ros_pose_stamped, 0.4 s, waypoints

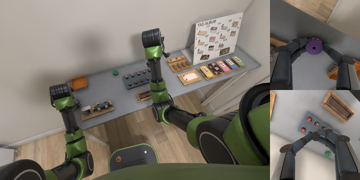R 578 -237 174, 0 -1 -100, -72 69 -1, 11, tips 0 -14 144, 12 13 146, -12 15 146. L 511 293 19, 0 0 -100, 88 47 0, 33, tips 0 25 145, 12 -25 146, -12 -26 147. Base. Camera 100 -15 722, 50 -11 -86, -22 -98 0
right_pose: {position: {x: 0.5779, y: -0.2369, z: 0.1741}, orientation: {x: -0.392, y: 0.920, z: -0.004, w: 0.001}}
right_gripper: {position: 0.0109}
right_thumb: {thumb_x: 0.0000, thumb_y: -0.0141, thumb_z: 0.1440}
right_index: {index_x: 0.0115, index_y: 0.0133, index_z: 0.1457}
right_middle: {middle_x: -0.0115, middle_y: 0.0147, middle_z: 0.1460}
left_pose: {position: {x: 0.5114, y: 0.2929, z: 0.0192}, orientation: {x: 0.517, y: 0.856, z: -0.001, w: 0.002}}
left_gripper: {position: 0.0333}
left_thumb: {thumb_x: 0.0000, thumb_y: 0.0249, thumb_z: 0.1449}
left_index: {index_x: 0.0115, index_y: -0.0248, index_z: 0.1462}
left_middle: {middle_x: -0.0115, middle_y: -0.0260, middle_z: 0.1467}
base: {forward: 0.0000, left: 0.0000, turn_left: 0.000}

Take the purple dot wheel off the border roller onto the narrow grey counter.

right_pose: {position: {x: 0.5778, y: -0.2370, z: 0.1742}, orientation: {x: -0.392, y: 0.920, z: -0.003, w: 0.001}}
right_gripper: {position: 0.0000}
right_thumb: {thumb_x: 0.0000, thumb_y: 0.0009, thumb_z: 0.1371}
right_index: {index_x: 0.0115, index_y: 0.0014, index_z: 0.1407}
right_middle: {middle_x: -0.0115, middle_y: -0.0003, middle_z: 0.1400}
left_pose: {position: {x: 0.5112, y: 0.2928, z: 0.0189}, orientation: {x: 0.517, y: 0.856, z: -0.001, w: 0.002}}
left_gripper: {position: 0.0387}
left_thumb: {thumb_x: 0.0000, thumb_y: 0.0288, thumb_z: 0.1452}
left_index: {index_x: 0.0115, index_y: -0.0281, index_z: 0.1463}
left_middle: {middle_x: -0.0115, middle_y: -0.0294, middle_z: 0.1469}
base: {forward: 0.0000, left: -0.0001, turn_left: 0.000}
